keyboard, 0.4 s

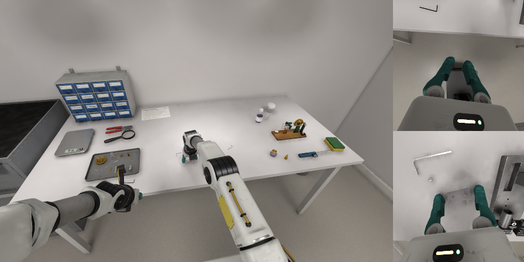R -37 724 634, -7 98 20, 94 0 34, 56. L -221 577 329, 3 86 50, 100 -1 -5, 15. Camera 1493, 0 64 77, 100 0 0

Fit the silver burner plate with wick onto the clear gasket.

R> x15
